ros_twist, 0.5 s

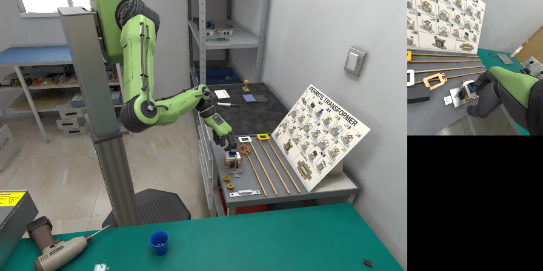R 273 -382 937, 6 5 -100, 31 -95 -3, 34, tips 15 22 124, 23 72 125, 6 71 126, -10 41 66. Base. Camera -209 -1067 1519, 42 73 -54, 86 -50 -1

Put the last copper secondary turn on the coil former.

twist: {linear: {x: 0.030, y: 0.021, z: 0.051}, angular: {x: -0.06, y: -0.01, z: 0.22}}
gripper: {position: 0.035}
thumb: {thumb_x: 0.000, thumb_y: 0.000, thumb_z: 0.000}
index: {index_x: 0.000, index_y: 0.000, index_z: 0.000}
middle: {middle_x: 0.000, middle_y: 0.000, middle_z: 0.000}
ring: {ring_x: 0.000, ring_y: 0.000, ring_z: 0.000}
cmd_vel: {linear: {x: 0.000, y: 0.000}, angular: {z: 0.000}}
